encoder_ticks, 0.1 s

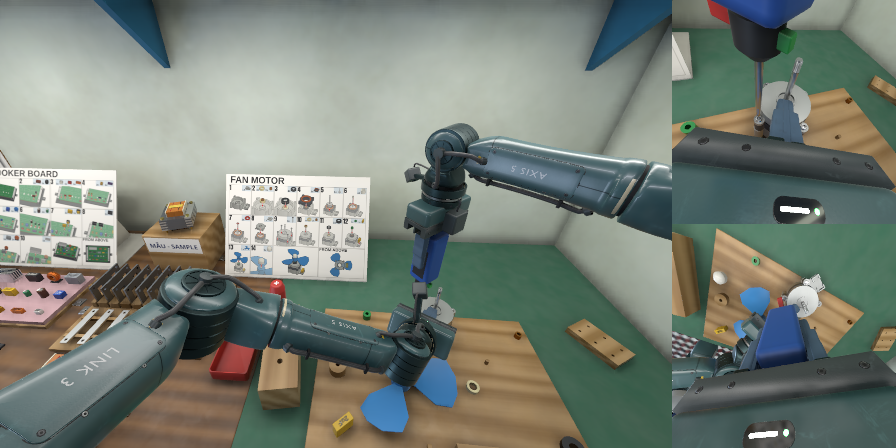R joints 98 28 -94 77 -83 91 11, 541 -148 248, 0 0 -100, 60 -80 0, 42. L joints 72 -4 -112 77 2 -52 99, 532 -178 98, 78 -45 -44, -50 -86 -1, 0. Torso joints 437. Base. Camera 115 6 586, 84 4 -54, 5 -100 0
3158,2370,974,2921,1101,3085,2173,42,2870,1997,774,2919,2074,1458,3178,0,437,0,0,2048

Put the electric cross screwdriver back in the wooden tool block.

3161,2367,977,2908,1105,3091,2165,32,2858,1988,761,2889,2113,1482,3162,0,436,0,0,2048
